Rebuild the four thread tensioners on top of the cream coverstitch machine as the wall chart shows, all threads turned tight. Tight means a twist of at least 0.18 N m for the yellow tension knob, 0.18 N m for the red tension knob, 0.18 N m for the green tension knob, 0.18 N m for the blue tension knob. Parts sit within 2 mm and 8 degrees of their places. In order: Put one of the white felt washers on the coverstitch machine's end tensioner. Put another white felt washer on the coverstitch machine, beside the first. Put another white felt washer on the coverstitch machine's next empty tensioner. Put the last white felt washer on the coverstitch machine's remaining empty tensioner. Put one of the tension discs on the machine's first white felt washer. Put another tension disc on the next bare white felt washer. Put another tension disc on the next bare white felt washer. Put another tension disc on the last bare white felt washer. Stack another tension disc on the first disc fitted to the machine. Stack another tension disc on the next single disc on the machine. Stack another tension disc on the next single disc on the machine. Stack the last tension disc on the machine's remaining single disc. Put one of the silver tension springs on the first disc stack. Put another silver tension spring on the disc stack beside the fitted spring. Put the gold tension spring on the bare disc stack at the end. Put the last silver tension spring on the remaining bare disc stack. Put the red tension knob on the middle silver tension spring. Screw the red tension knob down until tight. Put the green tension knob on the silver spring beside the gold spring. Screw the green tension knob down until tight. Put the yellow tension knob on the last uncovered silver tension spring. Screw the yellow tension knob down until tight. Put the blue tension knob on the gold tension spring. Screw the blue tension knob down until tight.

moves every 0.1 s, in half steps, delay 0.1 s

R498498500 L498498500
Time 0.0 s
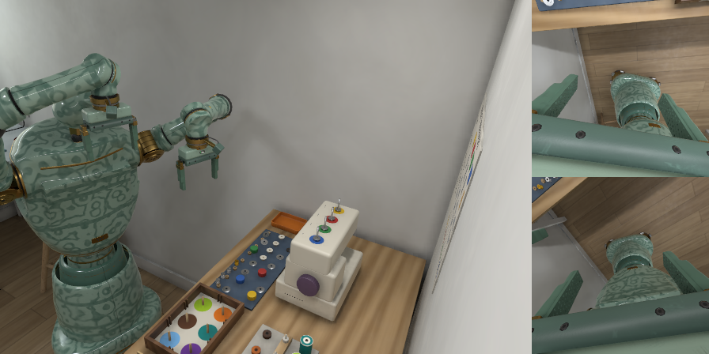C527 R401607480500600500427500431110e339578454 L454643510500600500427500431110e462601580

R498496500 L498496502
R498488502e497490505 L498488502e496488503
R497480505e494478509 L498478502e493476504
R495470505e492468512 L496468503e491466504
R496460503500500498500e493462514 L496460503500500498500e489460504
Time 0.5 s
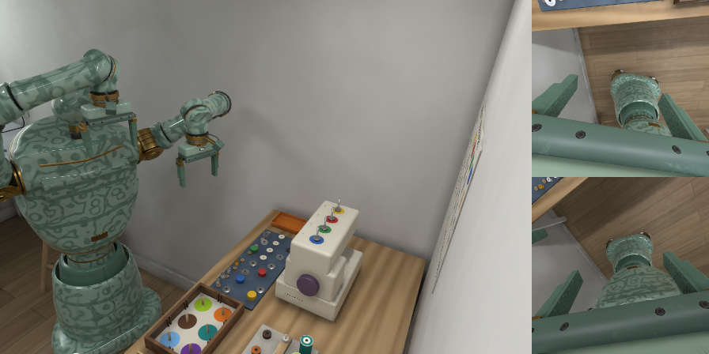C527 R401604480500600500427500431110e338575455 L453640510500600500427500431110e461598581

R498452502e492456520 L498454500e487452505
R498448502e493454524 L498448500e484450503
R498446502e495454526 L498446500498500500500e484450503
R498452500e496456519 L498452500e486452503
R498458500e495458515 L498458500e488456502
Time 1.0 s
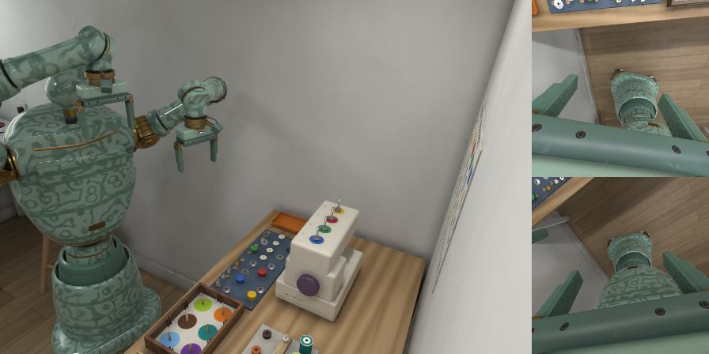C527 R401591481501600500427500431110e336564461 L453627510500600499428499431110e457586582

R500458500e495458515 L498458500e488456500
R500456500e497458517 L500456500e488456500
R498458500e497460515 L500458502e490456500
R498462500e496462513 L500460500e490460500
R500462500e498462513 L498462500e492460500
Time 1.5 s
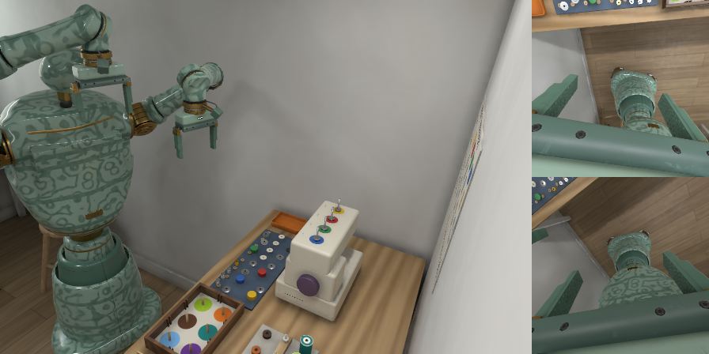C527 R400580481501600500427500431110e335553465 L453616511500600499427499431110e454574582

R500458500e499460515 L498458500e490456500
R500458500e499460515 L500456500e490456500
R498460500e498462513 L500460500e492460500
R500462500e498462513 L500462500e492460500
R500458500e499460515 L498460500e492458500
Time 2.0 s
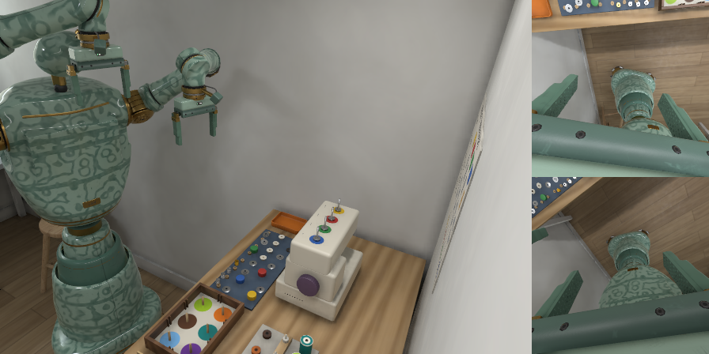C527 R401569480501600500427500431110e334543469 L453605510500600499428499431110e451563582

R498458502e498460513 L498458500e492458500
R496456503e496460511 L498458500e492458500
R493448506498500498500e490454512 L500456500e491456498
R490442510e487448515 L500452500e491454498
R488442513498500498500e486450513 L500454500e491454498
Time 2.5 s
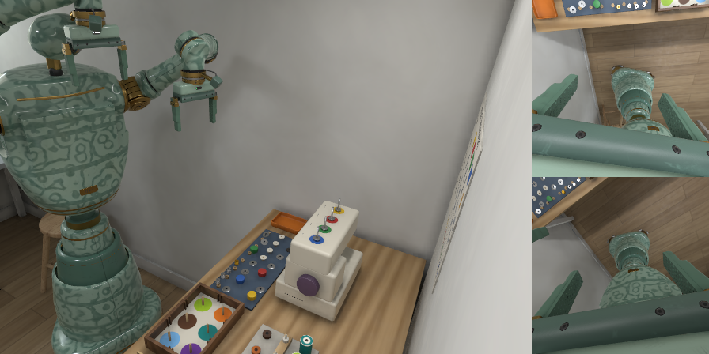C527 R400557481502600499427500432110e333531472 L453594510500600499428499431110e449551582

R488442513496500499500e486448513 L500454500e491454498
R490442510496500499500e486448513 L500456500e491454498
R490442510498500498500e486448513 L500456500500500500500e493454497
R490448510e490452510 L500458500e493456497
R491458508498500498500e490456502 L500466500e498462498
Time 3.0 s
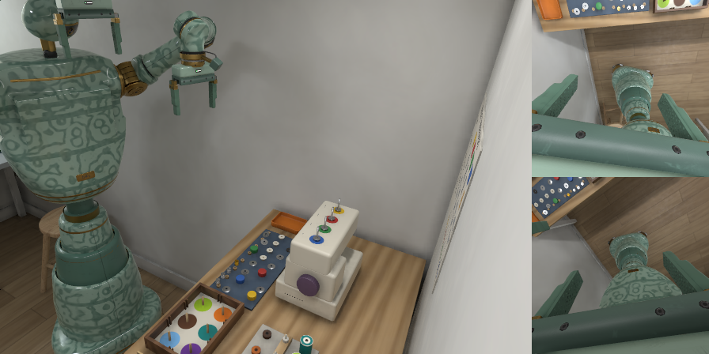C527 R397542484503600496427500432110e330517476 L453582510500600499427499431110e447539581

R495470505e492468502 L500476498e498472498
R498480502e496480503 L500484498500500500500e498484498
L500494500
hold
hold
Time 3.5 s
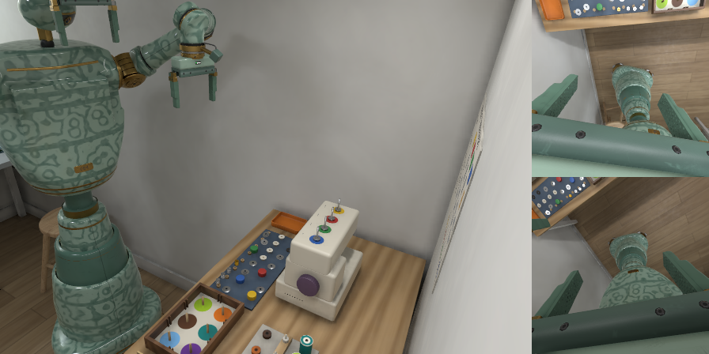C527 R396536485504600495427500432110e329510476 L454578510500600500427500431110e447533581

hold
hold
B501500500
B503499501
B505498502
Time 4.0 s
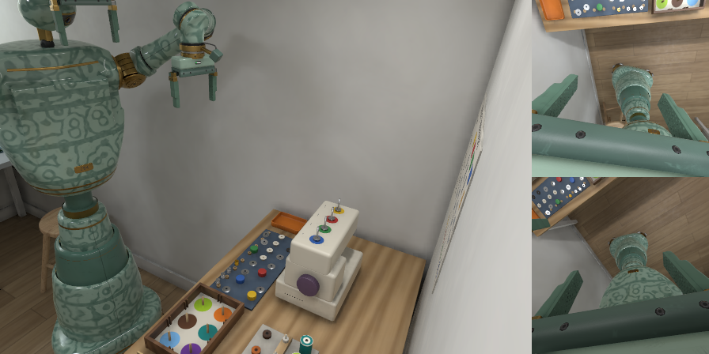C527 R397536485504600495427500432110e329510476 L454578510500600499427500431110e447533581

B506498503
B508498503
B510497504
B512496505
B513496506
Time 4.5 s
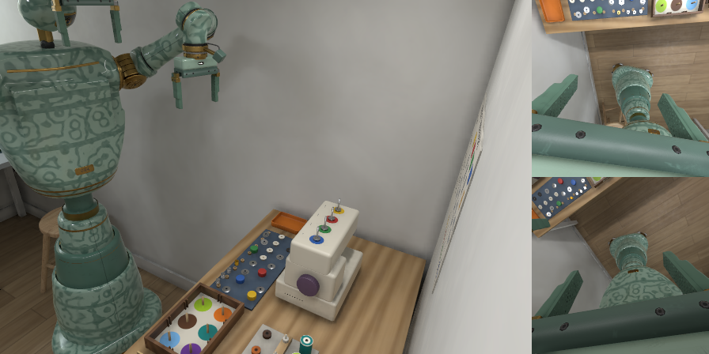C527 R399536482504600495428500431110e331510473 L456578508500600499428500430110e448533579

B515495506
B517495507
B519494508
B520494508
B521494508
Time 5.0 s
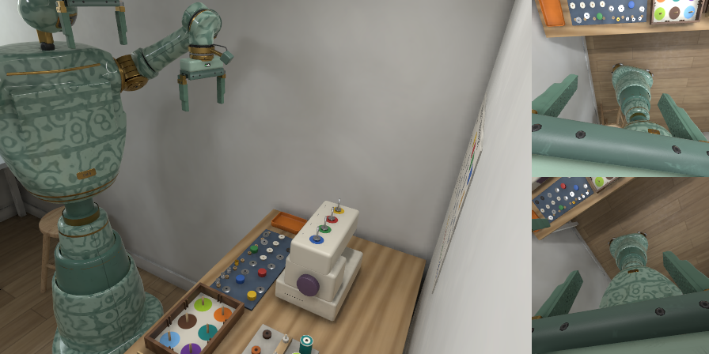C527 R405536475504600495430500429110e337510465 L461578502500600499430500428110e451533574

B522494509
B524493510
B524492510
B525492510
B527492511
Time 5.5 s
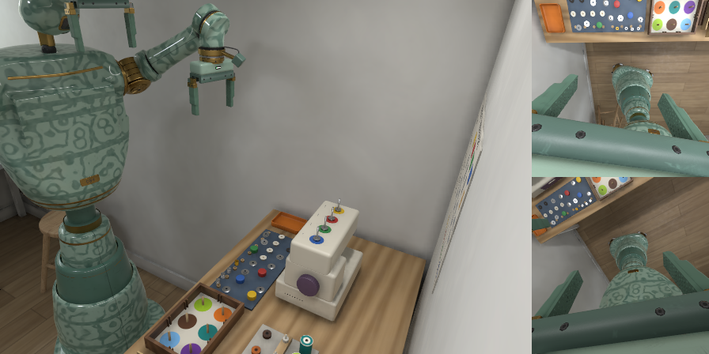C527 R414536467504600496432500427110e346510454 L469578496500600499433500426110e456533567

B528492511
B528491512
L500500500 B529491512
B530491512
B530491512
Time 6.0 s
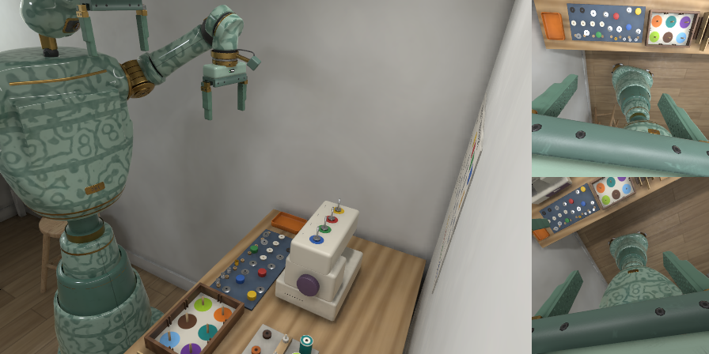C527 R424536456504600496435500424110e357510441 L478578488500600499436500423110e462533558

B530491512
B530491512
B530491512
B531491513
B531491513
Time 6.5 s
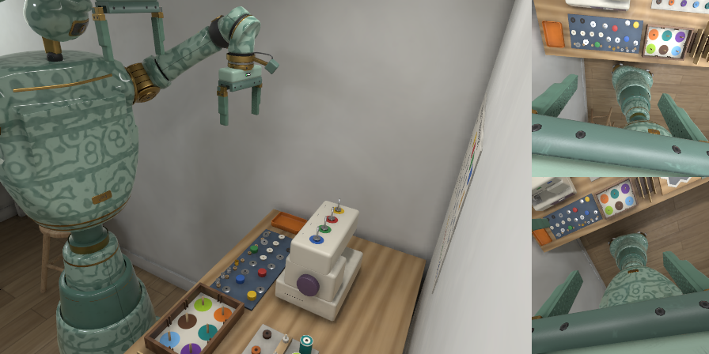C527 R436536446505600496439500421110e369510428 L489578480500600499439500420110e470533550

B530491512
B529491512
B529491512
B528491512
B528491511
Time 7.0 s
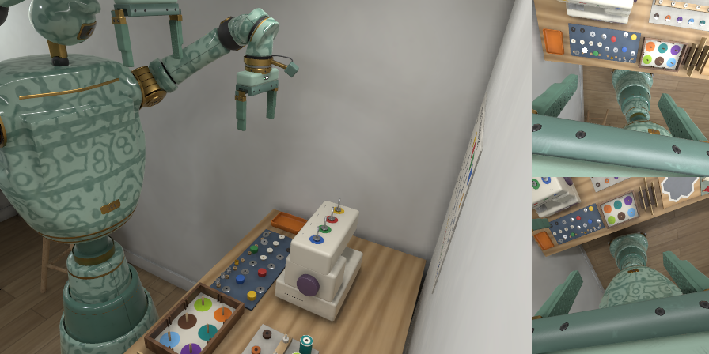C527 R449536436505600496442500418110e383510415 L499578472500600499443500418110e477533541

B527492511
B526492510
B525493510
B524493510
B523493509
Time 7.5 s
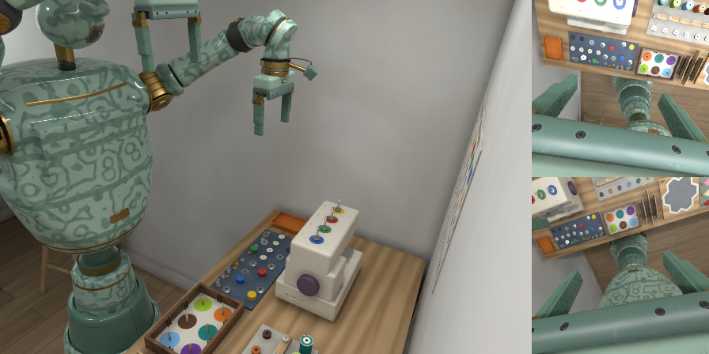C527 R460536428505600496446500416110e395510404 L509578466500600499446500416110e484533534

B521493509
B520494508
B518494508
B517495507
B515495506
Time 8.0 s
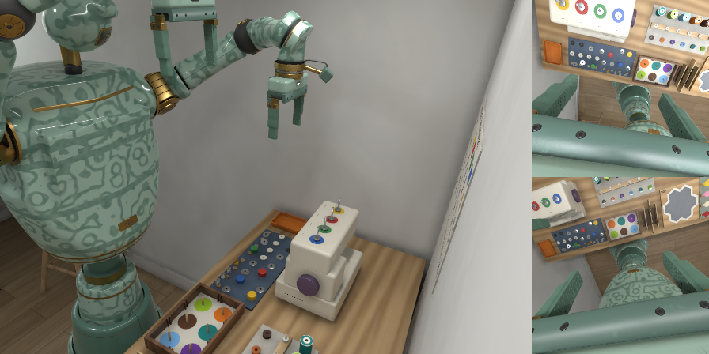C527 R469536422505600497448500414110e405510396 L517578462500600499449500414110e490533529

B514496505
B512496505
B510497504
B508498503
B507498503
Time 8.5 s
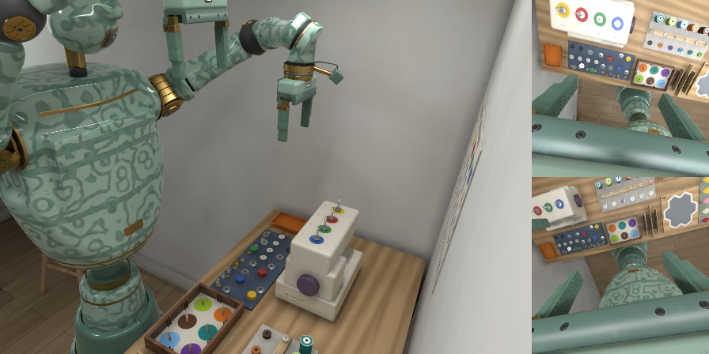C527 R474536418505600497450500413110e411510391 L522578459500600500451500413110e494533525

B505498502
B503499501
hold
hold
L498502502500500500460
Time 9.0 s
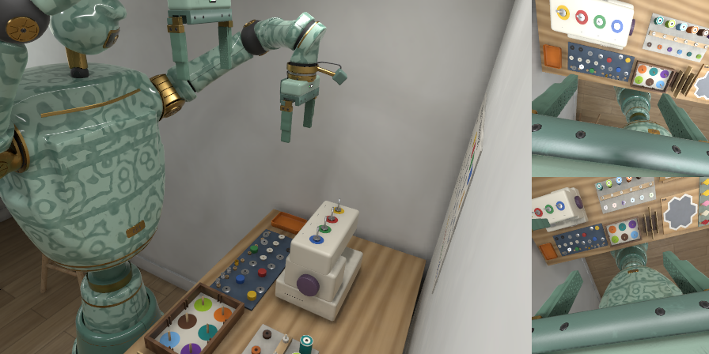C527 R476536417505600497450500413110e413510389 L523578458500600500451500413110e495533524

L492524503500502500460
L485550507500506500460
L481574512500506500460
L476588516500506500463
L472596517500506500500
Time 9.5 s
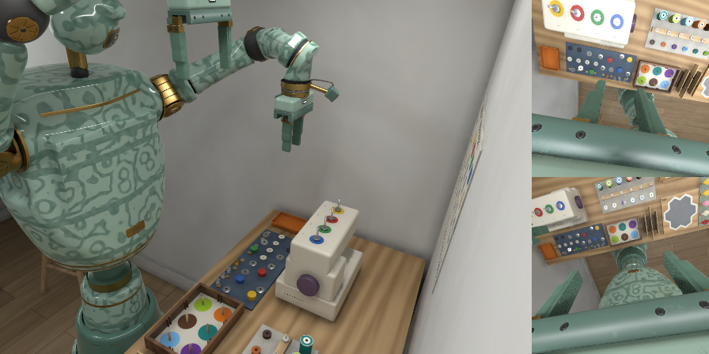C527 R476536417505600497450500413110e413510389 L520590460500600500448500415033e497537528

L472598515500508500500
L472598515500508500500
L472596519500506500500
L469596525500506500500
L469592531498506502500
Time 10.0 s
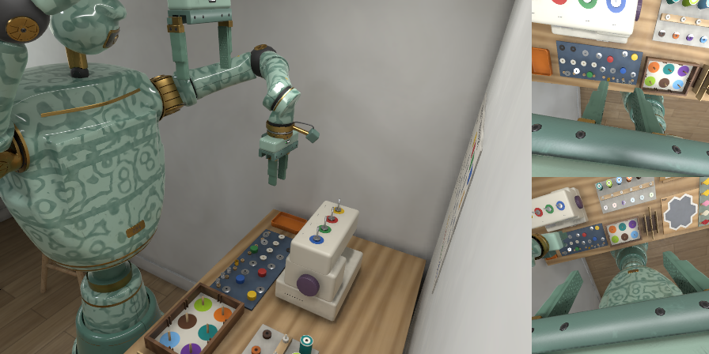C527 R476536417505600497450500413110e413510389 L512617464501600500443500418033e500550534

L468588537498506502500
L467586545500506500500
L467582549500506500500
L465580553500508500500
L465580553500508500500
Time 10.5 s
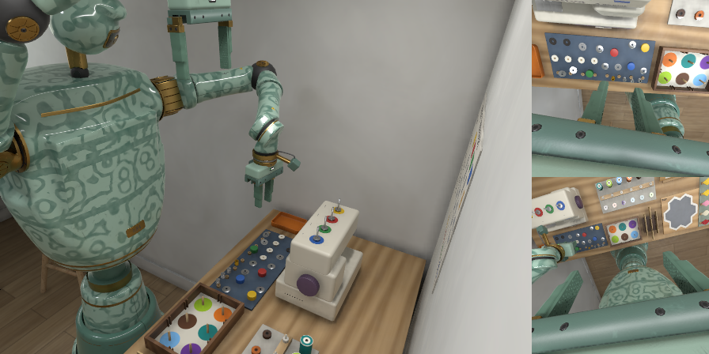C527 R476536418505600497450500413110e413510389 L503642477500600500437500422033e499566546

L467578551500506500500
L474564542500506500500
L481544530500506500500
L488522517
hold
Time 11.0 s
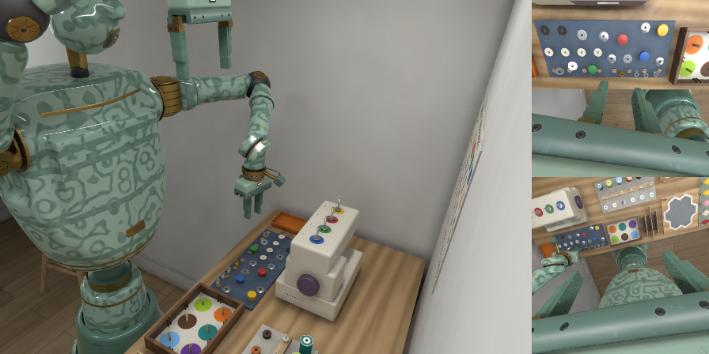C527 R476536418505600497450500413110e413510389 L497657487500600500433500425033e495573553

hold
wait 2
L512516517500496500500
L525532535500494500500
L535548552500492500500
L542558563500490500500
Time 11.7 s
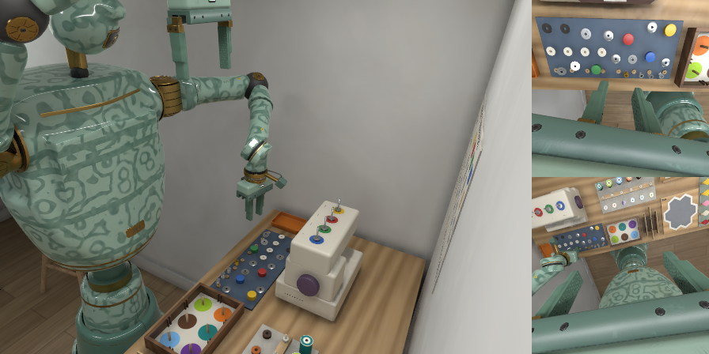C527 R475536417505600497450500413110e413510389 L500662492500600500436500424033e492576557

L545562569500490500500
L547562569498492498500
L547562569498492498500
L545564571500490500500
L545562569500490500500
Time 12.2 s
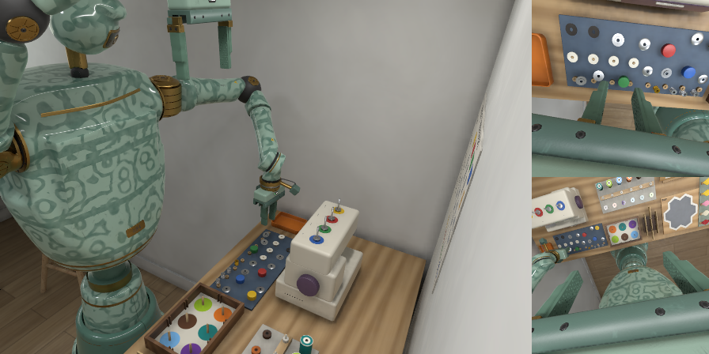C527 R475536418505600497450500413110e413510389 L511677508500600499441500419033e488580562

L548562567500492498500
L546566563500492498500
L540568558500490498500
L524560539500490498500
L512548519500492498500
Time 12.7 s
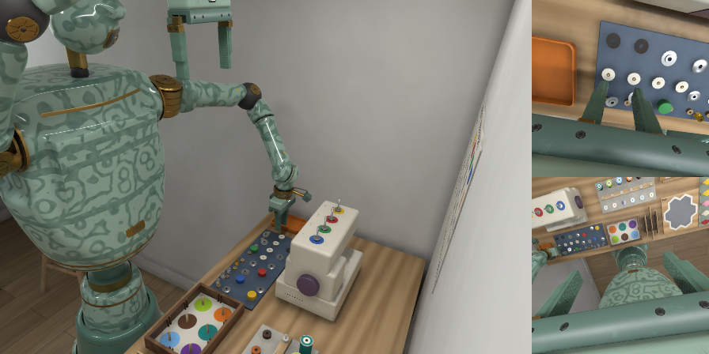C527 R476536418505600497450500413110e413510389 L522695526500600500448500414033e489585560

L504528504
L500508498500498500500
hold
hold
hold
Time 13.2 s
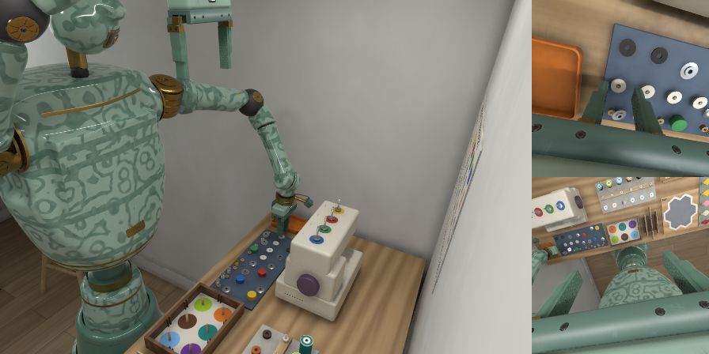C527 R475536418505600497450500413110e413510389 L524701529500600500452500412033e490589557

hold
L498514504
L495528508
L495534506
L498532502
L500526500
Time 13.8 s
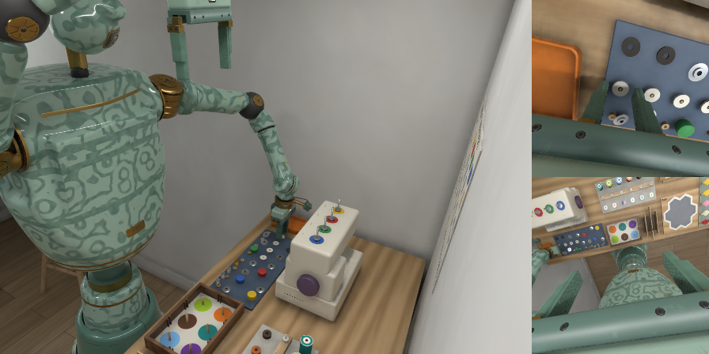C527 R476536418505600497450500413110e413510389 L523706530500600500452500412033e491592555

L500516500
hold
hold
hold
L498504500
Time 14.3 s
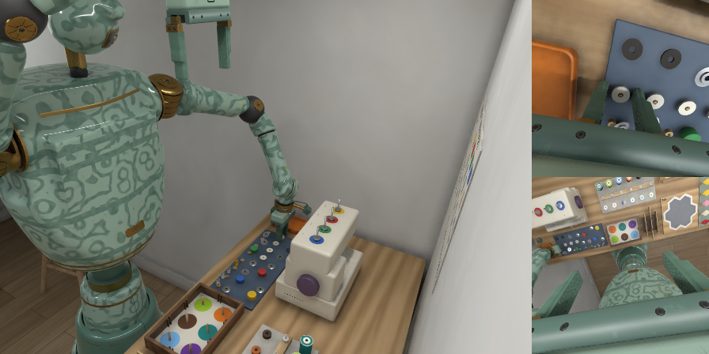C527 R475536417505600497450500413110e413510389 L524709530500600500452501412033e492594553

L498500500498500500486
L498498500
L498498500
hold
hold
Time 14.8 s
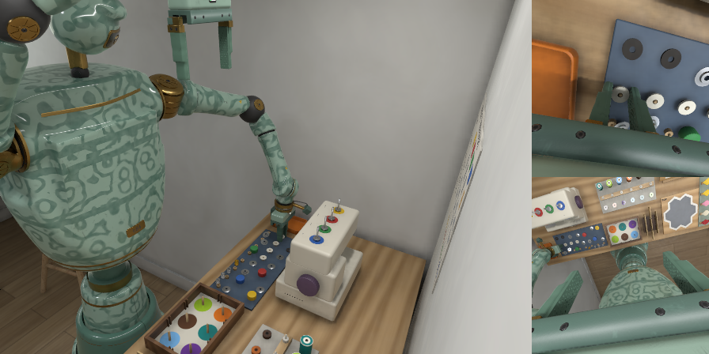C527 R476536418505600497450500413110e413510389 L524709530501600500452500412022e491594554

L500500500500500500496
L500494500
L502466498
L505432494e493458525
L510408485
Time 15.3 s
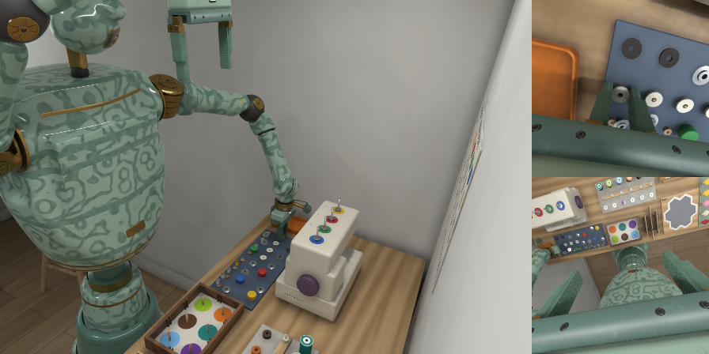C527 R476536418505600497450500413110e413510389 L524706530501600500452500412022e491592555

L515398475
L519394470
L523394468
L523394468502500502500
L525394466
